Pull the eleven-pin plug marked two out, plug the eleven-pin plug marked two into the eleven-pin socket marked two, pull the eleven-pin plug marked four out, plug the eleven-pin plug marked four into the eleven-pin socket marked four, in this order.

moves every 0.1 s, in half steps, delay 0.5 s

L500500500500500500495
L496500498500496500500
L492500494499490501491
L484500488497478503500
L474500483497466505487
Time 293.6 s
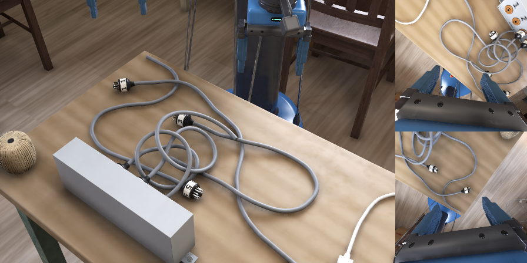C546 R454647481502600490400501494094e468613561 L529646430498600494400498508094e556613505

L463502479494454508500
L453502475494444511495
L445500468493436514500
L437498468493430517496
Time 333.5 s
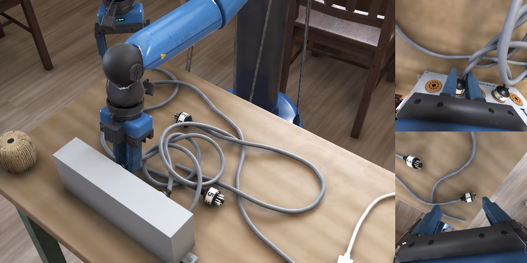C546 R454679481501600490400501494094e468645561 L459693412493598482582495444022e519623478

L484494482496508511514
L492498488498516513500
L490500485498510510500
L484500482497502505500
L487500482496500504500
L492500491
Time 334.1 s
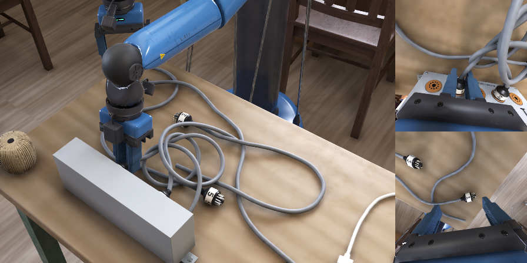C546 R454679481502600490400501494094e468645561 L459693412491598483581497441021e520624478

L497498497
hold
hold
L500500500499500501464
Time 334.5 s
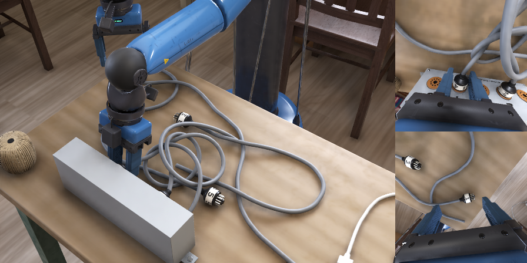C546 R453679481502600490400501494094e468645561 L457694409486597482578500438036e520624477

hold
L500500500
hold
hold
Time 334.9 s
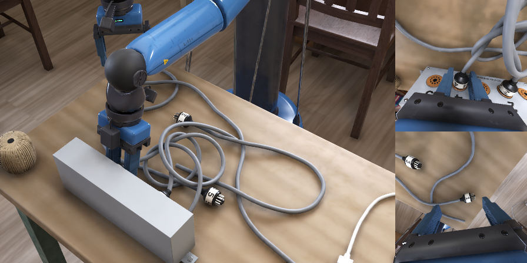C546 R454679481502600490400501494094e468645561 L457693409485597481578500438036e520623476

hold
hold
L501500504
hold
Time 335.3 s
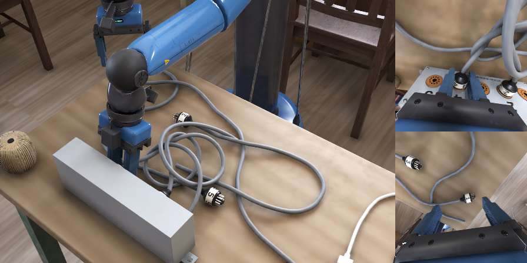C546 R454679481502600490400501494094e468645561 L457693408485597481578500438031e520624477

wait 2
L500500503
L499500501501500499510
L499500501501500499507
hold
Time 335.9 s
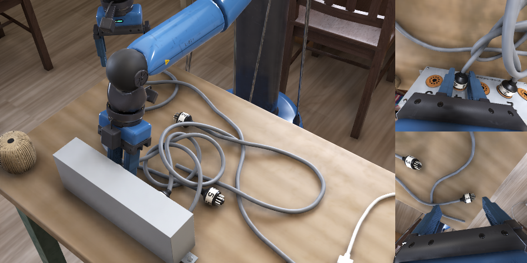C546 R454679481502600490400501494094e468645561 L457693408485597481578500438031e520624477

L499500501501500501500
hold
hold
L501496501
L503488503
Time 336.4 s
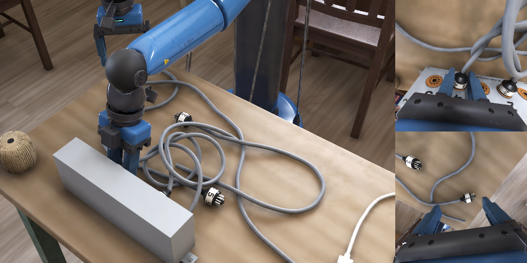C546 R454679481502600490400501494094e468645561 L457693408485597481578499437031e520623477

L504476504
L508462509
L512448513497500503506
L515442516490500509500
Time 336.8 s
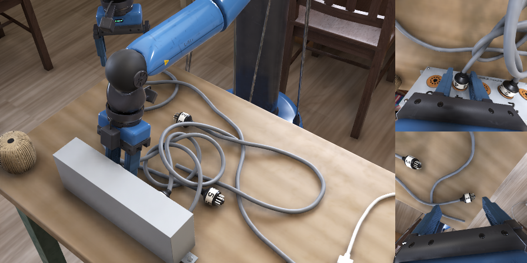C546 R454679481502600490400501494094e468645561 L456693409485597482578500437038e520623477

L516442521484500515509
L517446522482500519500
L517450519483500517510
L513462515488500513500
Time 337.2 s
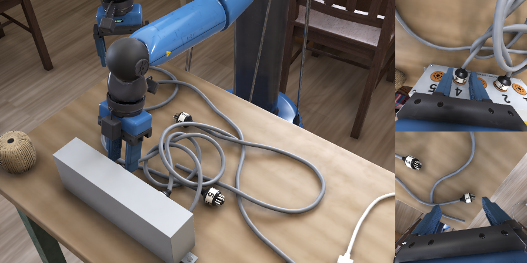C546 R454679481502600490400501494094e468645561 L458685410484597481578500437038e523627480

L508476509491500508500
L503490503
hold
L500500500
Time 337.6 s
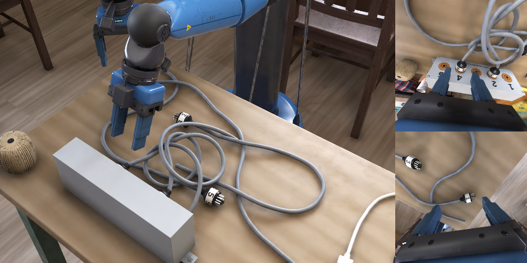C546 R454679481502600490400501494094e468645561 L462673415472591469578502437048e532636490

hold
hold
hold
hold
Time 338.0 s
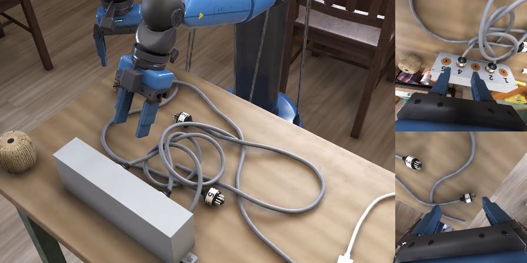C546 R454679481502600490400501494094e468645561 L463670416469588465578503437048e535638492

hold
hold
hold
hold
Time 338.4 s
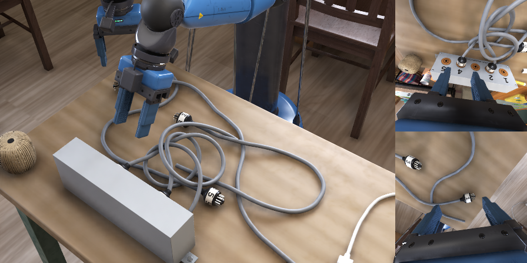C546 R454679481502600490400501494094e468645561 L463670416469588465578503437048e535638492

hold
hold
hold
hold
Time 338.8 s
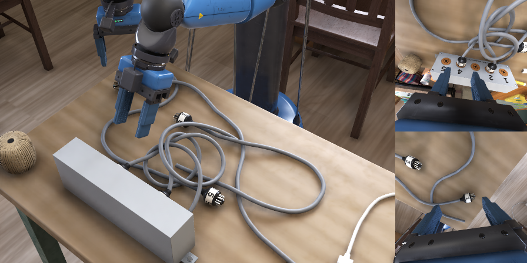C546 R454679481502600490400501494094e468645561 L463670416469588465578503437048e535638492

done
